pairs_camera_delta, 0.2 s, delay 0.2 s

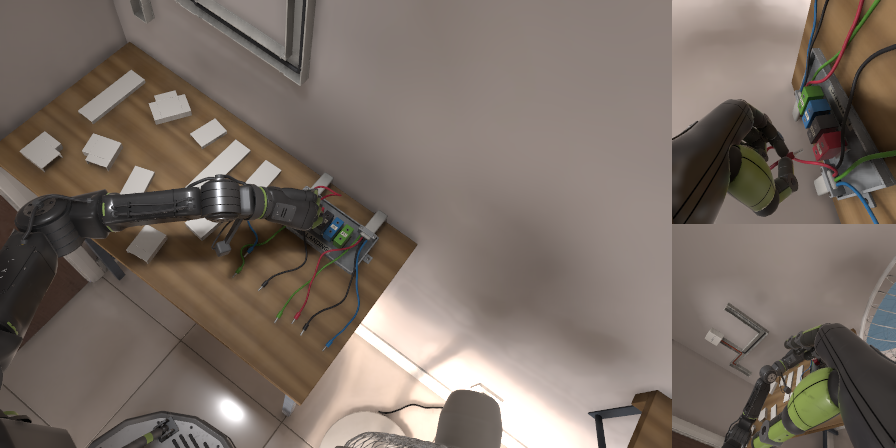R -37 340 570, -68 -69 25, 73 -58 37, 96, tips 15 -12 123, 21 106 124, 4 106 125, -13 107 122, -28 104 102. L -53 -41 1072, 30 -30 91, -89 -44 14, 0, tips 18 -37 107, 19 -53 109, 6 -46 62, -11 -43 56, -22 -42 51. Base. Camera 1043, 11 -41 -90

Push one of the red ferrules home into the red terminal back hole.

R: position x=+0 y=+0 z=+0 rotation rx=+0.1 ry=+0.1 rz=+0.0 | L: position x=+19 y=-18 z=+15 rotation rx=+15.1 ry=+8.8 rz=-2.7 thumb thumb_x=+1 thumb_y=-16 thumb_z=-10 index index_x=+3 index_y=+16 index_z=-11 middle middle_x=+0 middle_y=+0 middle_z=+0 ring ring_x=+0 ring_y=+0 ring_z=+0 little little_x=+0 little_y=+0 little_z=+0 | base forward=+0 left=+0 turn_left=+0.0
